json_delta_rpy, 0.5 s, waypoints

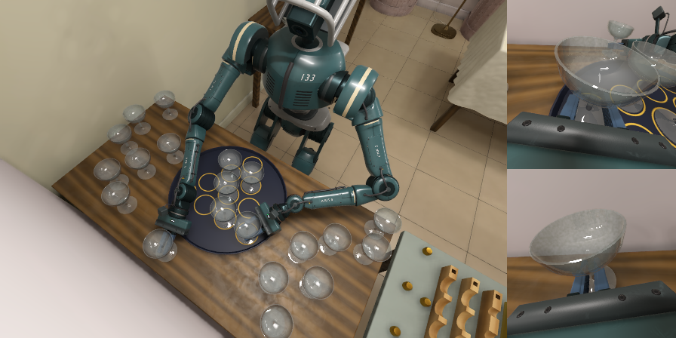R 761 -88 35, 91 21 -37, 22 -97 0, 10. L 551 114 34, 79 -48 -38, -52 -85 0, 37. Base. Camera 780 261 937, -45 -26 -86, -55 84 3

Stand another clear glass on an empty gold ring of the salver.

{"right": {"position": {"x": -1.1, "y": -0.1, "z": 7.3}, "grip": 0.06}, "left": {"position": {"x": -16.5, "y": 10.5, "z": 3.7}, "rotation": {"roll": 0.0, "pitch": -0.5, "yaw": 0.5}}, "base": {"forward": -0.1, "left": 0.0, "turn_left": 0.0}}
